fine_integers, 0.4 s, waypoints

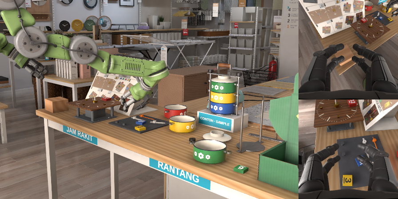R 582 -315 97, 25 68 -69, 94 -34 0, 45, tips 18 -30 147, 18 31 147, -18 30 146, -18 -30 147. L 559 204 197, 53 -59 -62, -74 -67 0, 21, tips 18 18 147, 18 -18 147, -18 -18 147, -18 18 147. Base. Camera -661 -1199 462, 82 52 -22, 54 -84 0
58205,-31494,9693,-20676,-14557,-8921,4486,1842,-3012,14702,1842,3074,14671,-1842,3044,14637,-1842,-3036,14665,55893,20425,19700,23236,-10319,11303,2074,1850,1840,14666,1842,-1834,14652,-1842,-1812,14674,-1842,1792,14651,0,0,0

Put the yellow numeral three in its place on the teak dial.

55433,-37825,7115,-21124,-14368,-8774,4506,1842,-3029,14703,1842,3082,14614,-1842,3080,14643,-1842,-3056,14705,55918,20403,19693,23239,-10313,11295,2115,1850,1800,14595,1842,-1877,14598,-1842,-1855,14621,-1842,1773,14606,-6,-7,-1
